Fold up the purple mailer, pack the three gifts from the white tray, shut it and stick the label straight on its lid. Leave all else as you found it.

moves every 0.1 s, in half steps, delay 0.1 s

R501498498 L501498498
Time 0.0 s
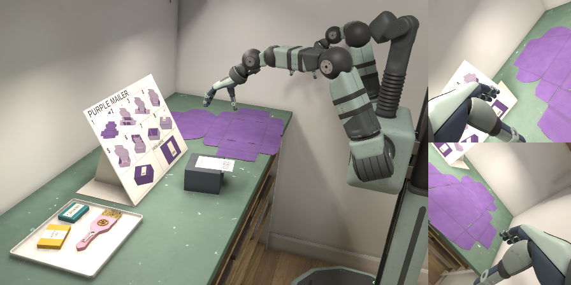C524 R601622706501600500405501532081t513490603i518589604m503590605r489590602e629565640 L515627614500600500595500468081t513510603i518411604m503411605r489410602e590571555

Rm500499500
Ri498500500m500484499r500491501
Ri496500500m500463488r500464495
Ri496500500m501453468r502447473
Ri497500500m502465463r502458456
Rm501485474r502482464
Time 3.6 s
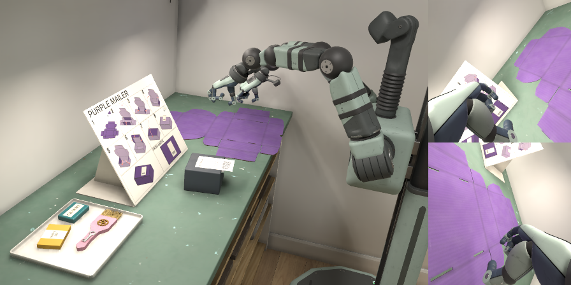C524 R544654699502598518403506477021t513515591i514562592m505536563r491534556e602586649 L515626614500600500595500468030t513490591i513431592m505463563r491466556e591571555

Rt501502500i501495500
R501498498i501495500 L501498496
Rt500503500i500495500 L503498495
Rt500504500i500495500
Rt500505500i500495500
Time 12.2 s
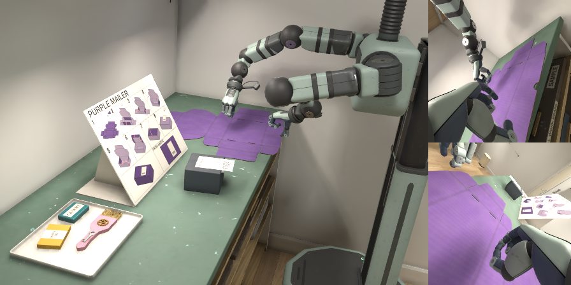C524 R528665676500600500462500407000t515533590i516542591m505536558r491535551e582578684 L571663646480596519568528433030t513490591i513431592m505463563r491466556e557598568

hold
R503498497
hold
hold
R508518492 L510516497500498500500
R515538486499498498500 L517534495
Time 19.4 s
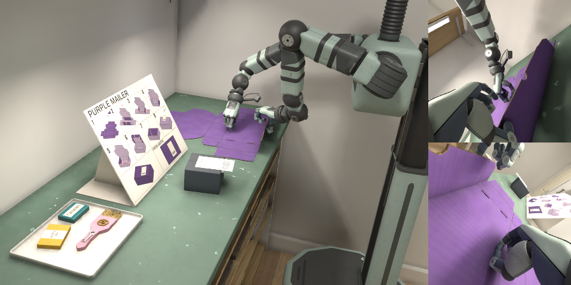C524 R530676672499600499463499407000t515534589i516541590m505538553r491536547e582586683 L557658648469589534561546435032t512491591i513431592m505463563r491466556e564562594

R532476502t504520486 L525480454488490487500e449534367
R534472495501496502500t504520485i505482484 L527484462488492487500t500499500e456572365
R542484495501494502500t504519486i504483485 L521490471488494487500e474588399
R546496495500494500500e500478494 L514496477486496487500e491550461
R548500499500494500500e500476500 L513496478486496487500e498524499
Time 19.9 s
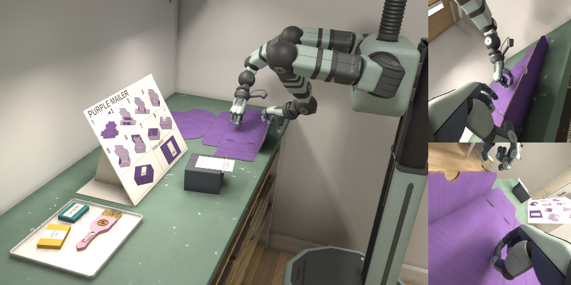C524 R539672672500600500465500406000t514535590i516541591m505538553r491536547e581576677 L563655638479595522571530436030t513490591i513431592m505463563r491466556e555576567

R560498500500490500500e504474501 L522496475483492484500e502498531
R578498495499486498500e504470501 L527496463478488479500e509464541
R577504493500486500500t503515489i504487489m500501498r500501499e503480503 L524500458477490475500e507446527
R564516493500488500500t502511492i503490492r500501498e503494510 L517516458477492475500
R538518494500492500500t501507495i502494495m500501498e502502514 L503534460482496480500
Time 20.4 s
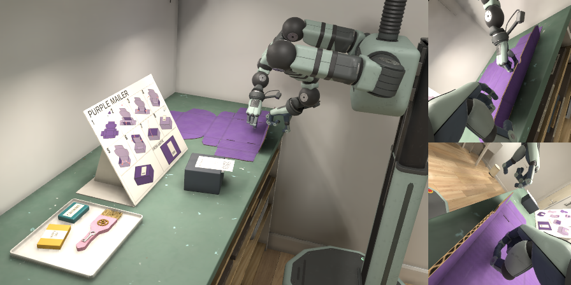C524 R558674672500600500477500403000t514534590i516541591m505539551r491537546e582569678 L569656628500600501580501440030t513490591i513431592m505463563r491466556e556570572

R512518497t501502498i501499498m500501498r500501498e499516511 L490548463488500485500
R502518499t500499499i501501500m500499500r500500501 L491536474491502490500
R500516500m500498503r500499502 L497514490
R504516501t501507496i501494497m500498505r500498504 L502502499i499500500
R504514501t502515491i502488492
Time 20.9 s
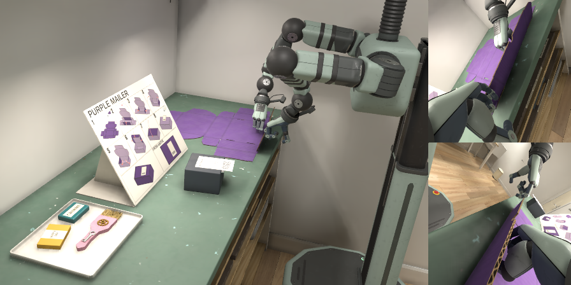C524 R559676671499600500478500402000t515533589i517542589m505537552r492536547e581571679 L568663622507600495579491439030t513490591i513431591m505463563r491466556e555575564

Rt504520487i504484488m500500501r500500501
Rr500501499
Rm500501499
Rt504520487m500501499
Ri504483487r500500499 L498500501
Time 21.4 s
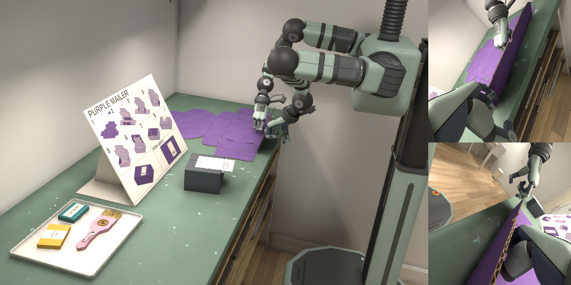C524 R560676671500600499478499402000t514533588i516542589m505538554r492536548e581571679 L568663622507600495579491439030t513490591i513432591m505463563r491466556e555575563

Rt504521487m500500499 L479498498501496502500
Ri504482487 L456498498503490503500
L447500504503486503500
L451500511503482503500i500499500
L459500524503482503500
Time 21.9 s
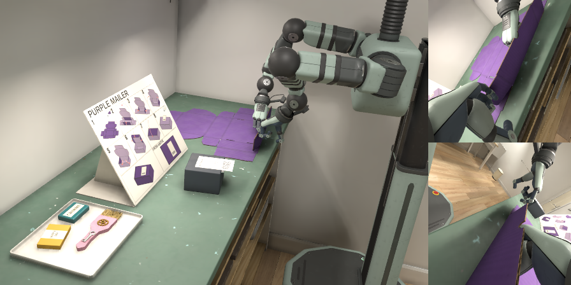C524 R560676671500600499478499402000t514534589i517541590m505538553r492536547e582571679 L558663623505600497585494447030t513490591i513432592m505463563r491466556e555575561

L464500535501482504500
L474502540502482506500
L483502544504482507500e502512560
R502516501502500499500 L492500548504486505500e504514559
L501500549501490502500e507510562
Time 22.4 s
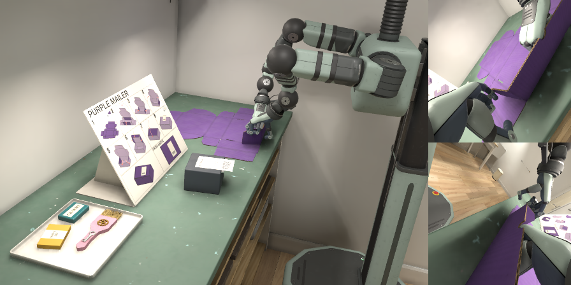C524 R560676671500600499478499402000t514534589i517541590m505538553r492536547e581571679 L551663633501600500592500461030t513490591i513432591m505463563r491466556e556576575

L511498547e509506556
L519496540500498500500
L528496534e514494550
L535498530e520480557
L540498524e524474556
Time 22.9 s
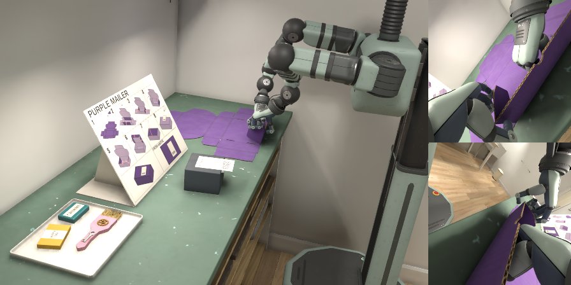C524 R560676671500600499478499402000t514534589i517541590m505538553r492536547e581571679 L557662645500600501593500464030t513490591i513431591m505463563r491466556e560575590

L538500518e521482546
L525500508e514488529
L509500502
hold
hold
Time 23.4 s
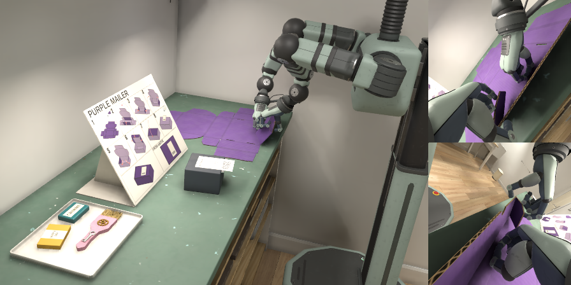C524 R560676671500600499478499402000t514534589i517541590m505538553r492536547e581571679 L563662647500600501593500464030t513490591i513431591m505463563r491466556e563572597

Lm501500500
hold
hold
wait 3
L489502497500496500500
L475502492500490500500
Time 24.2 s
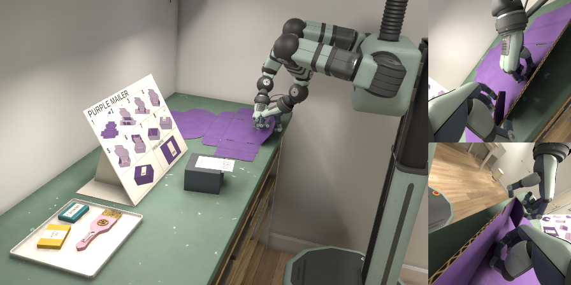C524 R560676671500600499478499402000t514534589i517541590m505538553r492536547e581571679 L562662647500600501594500465030t513490591i513431591m506463562r491466556e563572596

L470504490500488500500m499500500
L468504488500488500500
L467500484498484501500e499494496
L465496477498480501500e501484498
L474488459500498500500e490472465
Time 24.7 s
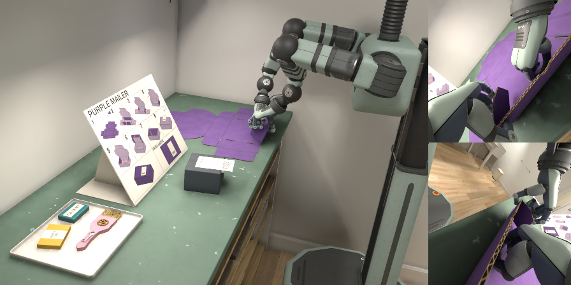C524 R560676671500600499478499402000t514534589i517541590m505538553r492536547e581571679 L553663643500600500598500479031t513490591i513431591m505463562r491466556e562571594

R501512502 L484478440500522500500e478462419
R486494502502504499500 L488462433500534500500
R464474504502508499500 L484452436500536500500
R443472503500512500500i504482484 L455464465502530508500
R429484507500518500500 L423486492504524515500
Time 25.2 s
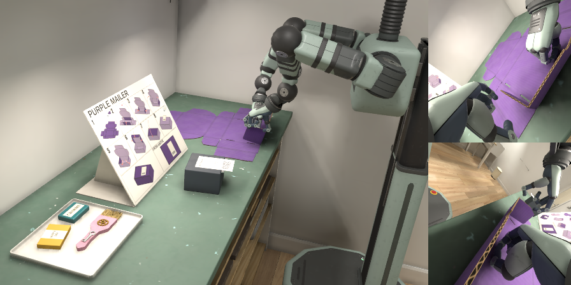C524 R552672672500600500473500404000t514535590i516542591m505538553r492536547e582569680 L545654628498600501589502455030t513490591i513431591m505463562r491466556e558560569

R430504509500520500500i504482484 L404498506503522518500
R439514506501518502500 L401502509503522518500
R466518503501512502500t504520485 L399508509503522520500
R490516501 L405516508506522521500
R502516499t503517488i503485487m500501498r500501499 L421526507506528515500e492548486
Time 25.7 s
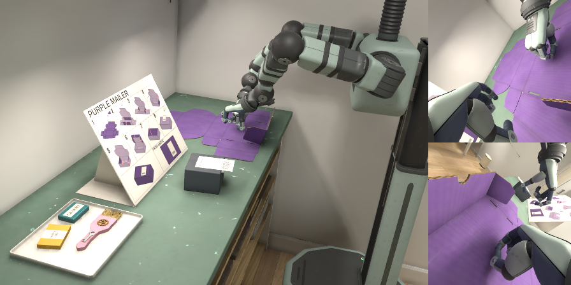C524 R539676673500600500461500408000t514535590i516542591m505538553r492536547e582575684 L518655631481598506576519438030t513490591i513431591m505463562r491466556e557566559

R504516499t502512492i502489492r500501498 L436536507507532509500
R504518499t504517487i504485487r500501499 L444548507508534506500
R504516499501500498500t504520485i504483485m500500501 L451556509508534506500
Rt504521486r500500501 L467558509505526505500
L483556505503516503500
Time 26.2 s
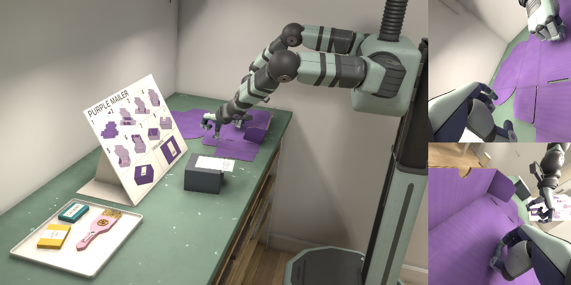C524 R539676673500600499461499408000t514534589i517541590m505539551r492537546e582576684 L503666633478596517555527421030t513490591i513431591m505463562r491466556e555581560

L492542502
L499526502
L502512508
L505508511
L505508517
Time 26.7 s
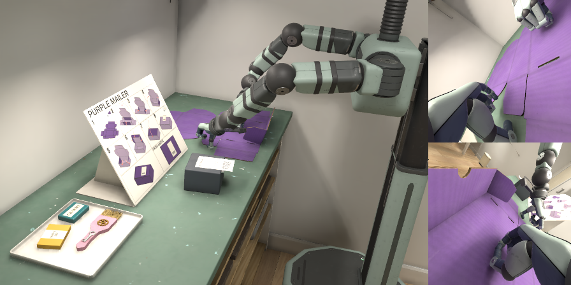C524 R539676673500600500461500408000t514534589i517541590m505539552r492537547e582577684 L502673634477596519551528419030t512490591i513431591m505463562r491466556e555587563

L507508517
L505508511
R504516499 Lt502501500
hold
Lt503501500
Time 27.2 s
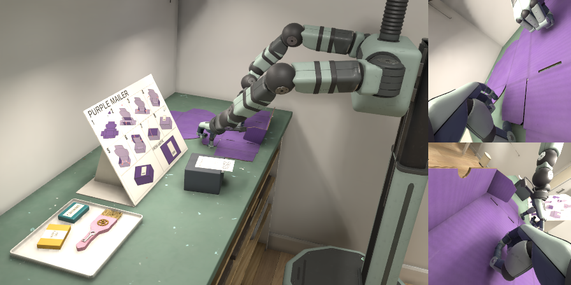C524 R539676673500600499461499408000t514534589i517541590m505539552r492537547e582577684 L502673636477596518551528419030t511490591i513431591m505463562r491466556e555587564

Lt504500500
L504506505
L500506508
L499506511t505500500
L499504513502502499500
L501498512
L504488513
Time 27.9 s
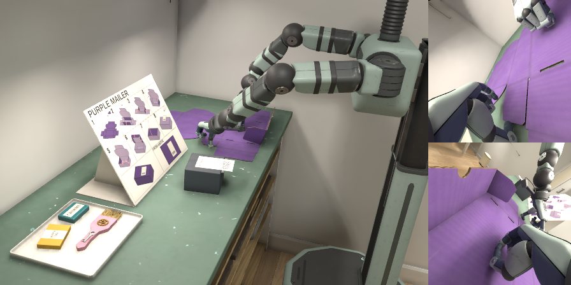C524 R539676673500600499461500408000t514534589i517541590m505538552r492537547e582577684 L501673637478596518550527418032t512491591i513431591m505463562r491466556e555587565

L504476515t504498499
L507468519506500500500
L508464523509504502500
L511464524511506501500t502499499
L508464521515508502500t498500500
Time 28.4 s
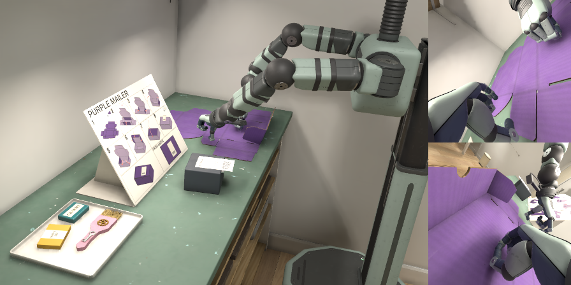C524 R539676673500600499461499408000t514534589i517541590m505539552r492537547e582577684 L503664642478594526547534418029t516489591i513431591m505463562r491466556e555583564

L508466523520510505500t497501500
L510470528520510505500e500520492
L512476536518512503500
L514484542515514502500
L515492548513514501500
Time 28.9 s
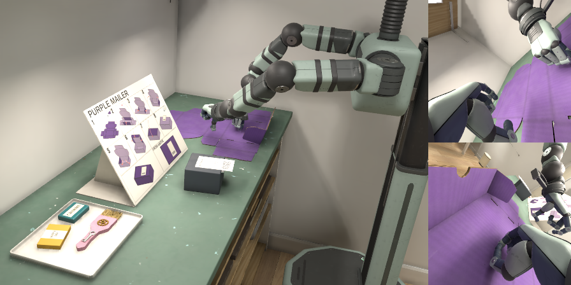C524 R539676673500600499461499408000t514534589i517541590m505539552r492537547e582576684 L506657652479588543536548420030t513490591i513431591m505463562r491466556e555586563

L514502552508514500500
L514512550504514499500
L513522546502512499500
L511528540500512500500
L511532532496512499500
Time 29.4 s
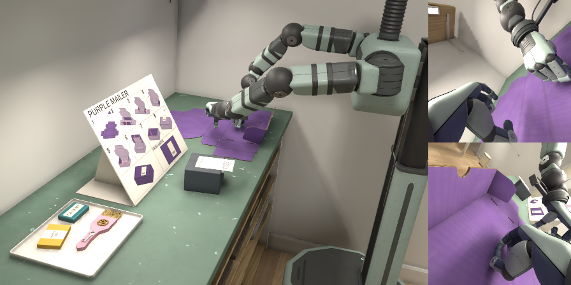C524 R539676673500600499461499408000t514534589i517541590m505539552r492537547e582576684 L509661664485586548527550418030t513490591i513431591m505463562r491466556e557594574

L507532525489512497500
L505530519486510495500
L506526515487508497500
L504516507491506498500
hold
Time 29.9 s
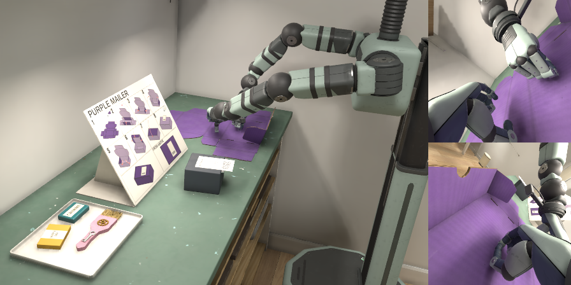C524 R539676673500600499461499408000t514534589i517541590m505539552r492537547e582576684 L511669669491591540521541411030t513490591i513431591m505463562r491466556e560599584

hold
L501498498
L496478487502494501500
L493456473504490501500
L489450460502486501500
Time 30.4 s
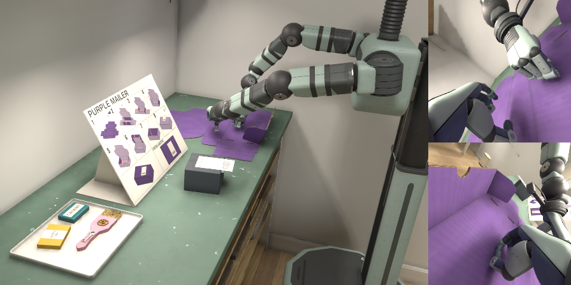C524 R539676673500600499461499408000t514534589i517541590m505539552r492537547e582576684 L510663665488591541525542413030t513490591i513431591m505463562r491466556e557594579

L486458450500482500500
L485470444498484499500
L485480438498486499500e494470448
L500490423496488499500e496472435
L516496408492492502500
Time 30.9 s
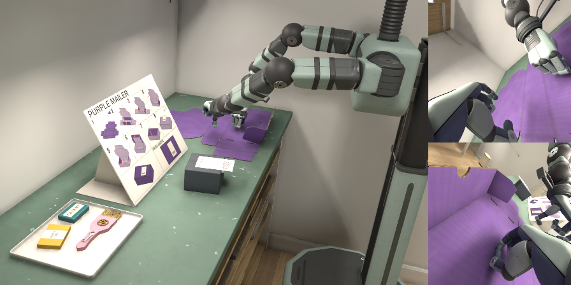C524 R539676673500600499461499408000t514534589i517541590m505539552r492537547e582576684 L507657649483591537536540416030t513490591i513431591m505463562r491466556e555582564

L527500401491494505500
L533508402490494503500
L537520407490498501500
L541530414490502501500
L544536417488504501500
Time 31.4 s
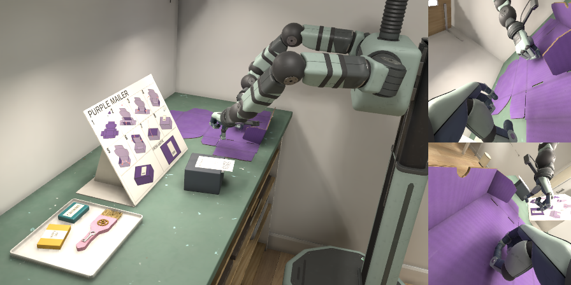C524 R539676673500600499461499408000t514534589i517541590m505539552r492537547e582577684 L516661623480594528538534414030t513490591i513431591m505463562r491466556e558574545

L544540419487504499500e517504448
L531544446491504498500
L517550470494502500500
L508540490
L502526499
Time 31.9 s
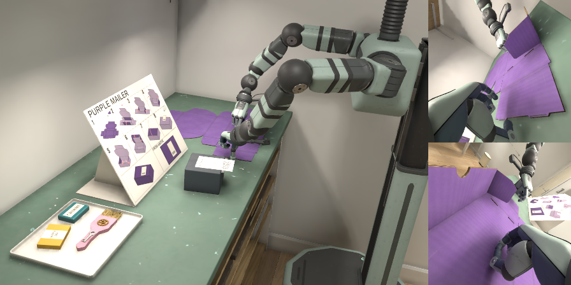C524 R539676673500600499461499408000t514534589i517541590m505539552r492537547e582577684 L523673610480596522536528411030t513490591i513431591m505463562r491466556e559579538

L502514508
L504506513
L505506517
L505506517
hold
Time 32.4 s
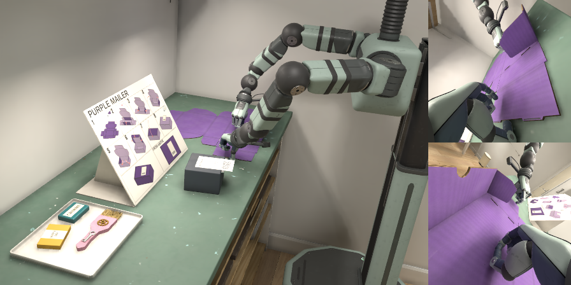C524 R539676673500600499461499408000t514534589i517541590m505539552r492537547e582577684 L523673612480596521536527411030t512490591i513431591m505463562r491466556e559580541

hold
Lt503500500
hold
L504504505
L506502498t503500500
R506518498 L508494492t504500500
R506520500 L496468501502498499500
L475442521502494499500t501501500
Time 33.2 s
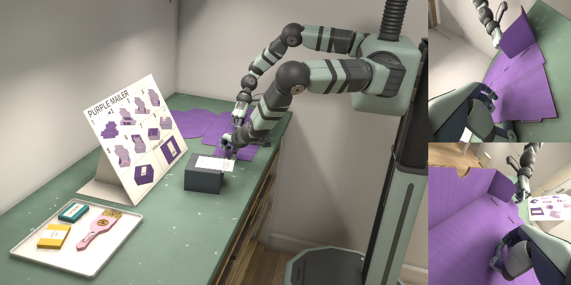C524 R539676673500600499461499408000t514534589i517541590m505539552r492537547e582577685 L524672611480596521536527411030t514490591i513431591m505463562r491466556e559577540

R506522500 L449458549502490499500t499500500
L430492571499488498500t498500500
L424510577499488498500
L424512577502486499500
L440524560502488499500
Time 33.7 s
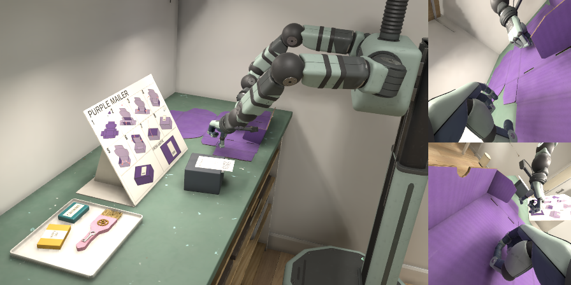C524 R539676673500600499461499408000t514534589i517541590m505539552r492537547e582577685 L508667627479596520545528415030t513490591i513431591m505463562r491466556e555579557

L459536540500492500500
L479534520
L494522508
L500512506
L503508512
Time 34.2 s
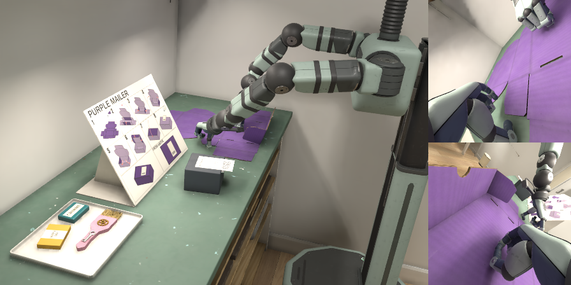C524 R539676673500600499461499408000t514534589i517541590m505539552r492537547e582577685 L500673635478596520549528418030t513490591i513431591m505463562r491466556e555587565

L504508515e502510508
L506506515e500512506
L505506509
Lt503501500
L504506505
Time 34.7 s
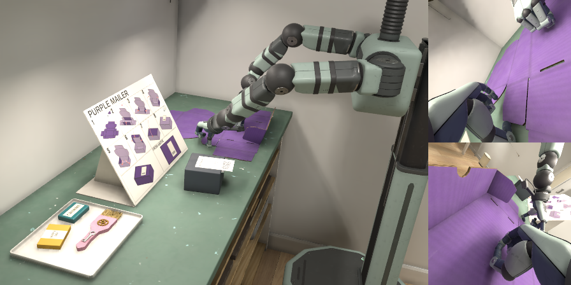C524 R539676673500600499461499408000t514534589i517541590m505539552r492537547e582577685 L501673638478596519549528417030t510490591i513431591m505463562r491466556e555588566

Lt504500500
hold
L506506507t505500500
L508506508
L509506510t506500500
L511504511t507500500
L511496511
L510486514t508500500
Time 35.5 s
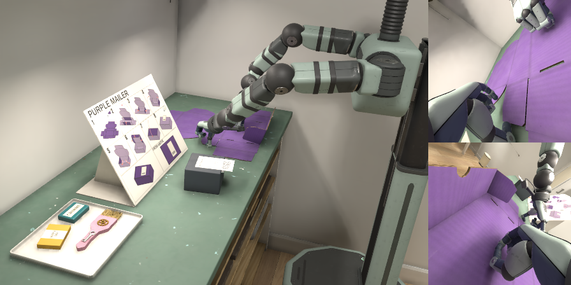C524 R539676673500600499461499408000t514534589i517541590m505539552r492537547e582577685 L501673638478596519549527417031t510491591i513431591m505463562r491466556e555587566

L509476516504500499500t509499500
L510468520506500500500t509498499
L511464526508504500500
L513466532510508499500t510497498
Ri504483486 L512478528508506500500
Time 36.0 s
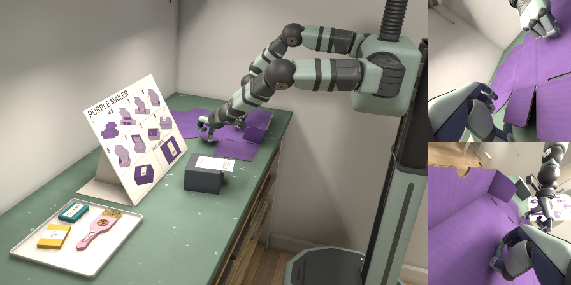C524 R539676673500600500461500408000t514534589i517541590m505539552r492537547e582577685 L502666640478595522547531417032t510491591i513431591m505463562r491466556e555582564

hold
Lt510498499
hold
L509506518
L512494530511504501500t510498498
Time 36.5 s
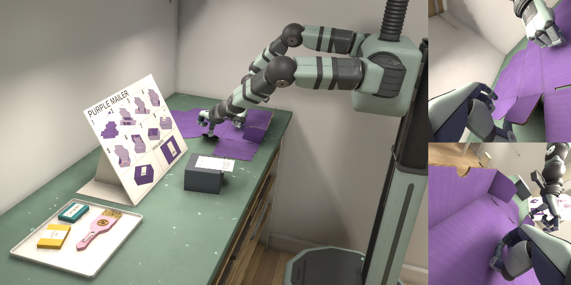C524 R539676673500600500461500408000t514534589i517541590m505539552r492537547e582577685 L502663641478594524546532417030t512490591i513431591m505463562r491466556e555582564

L514482544520510505500
L509478539521512507500t500501500
L510474535520512505500t493503501
L511482539517512502500
L513492548512514499500t495501500
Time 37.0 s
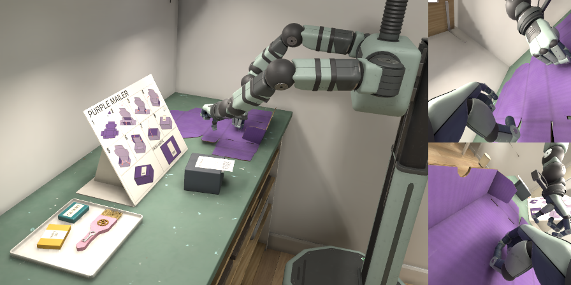C524 R539676673500600499461499408000t514534589i517541590m505539552r492537547e582577685 L505658652478588541536547419030t516489591i513431591m505463562r491466556e555586566

L514502552508514498500
L514514552504514499500
L513522546502514499500
L513528540500512500500
L510534530494512500500
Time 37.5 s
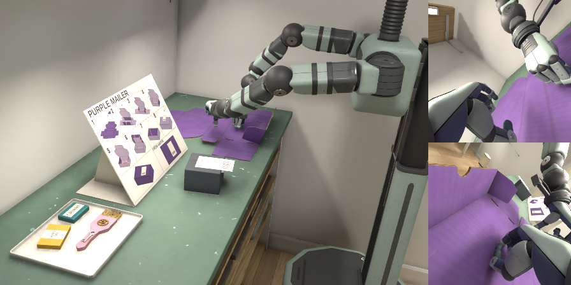C524 R539676673500600499461499408000t514534589i517541590m505539552r492537547e582577684 L510661666486587548525550417030t513490591i513431591m505463562r491466556e557594577

L507536525489512497500
L505532517489510497500
L506526513489510497500
L502514508491506498500
L501504502
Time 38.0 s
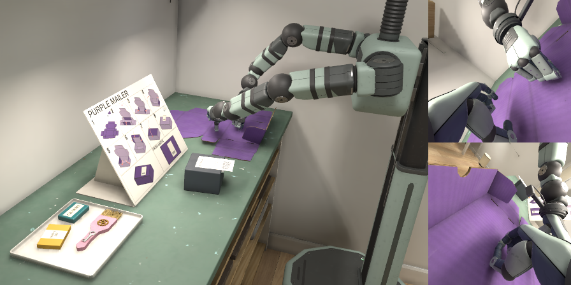C524 R539676673500600499461499408000t514534589i517541590m505539552r492537547e582577684 L511669671492591540518541411030t513490591i513431591m505463562r491466556e561601586

hold
L499498496
L494480487502494499500
L491458474502488501500
L487452460502486501500e476444444
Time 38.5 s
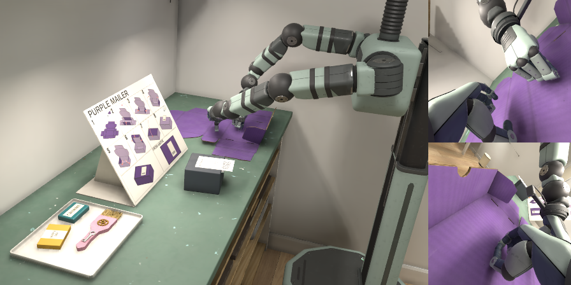C524 R539676673500600499461499408000t514534589i517541590m505539552r492537547e582577684 L510664668490591541522542412030t513490591i513431591m505463562r491466556e558595582

L486458450502484499500e482452441
L483470445499484498500
L483482438496486499500
L498492424494488500500
L512496408492492502500
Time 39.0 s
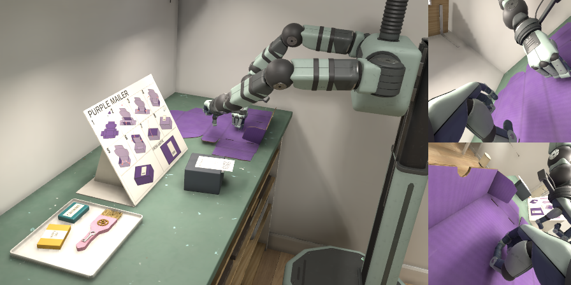C524 R539676673500600499461499408000t514534589i517541590m505539552r492537547e582577685 L507657654485591538533541415030t513490591i513431591m505463562r491466556e555582566

L522502400493494504500
L527508401491494505500
L532520406490498503500
L538530411488502501500e513490441
L541536414487504499500e514498444
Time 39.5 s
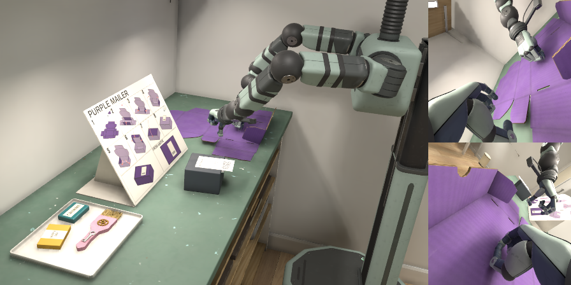C524 R539676673500600499461499408000t514534589i517541590m505539552r492537547e582577685 L515660625480594528536534413030t513490591i513431591m505463562r491466556e557575547

L542540418487504499500
L530546444491504498500
L515550471496502499500
L506542490
L501528498
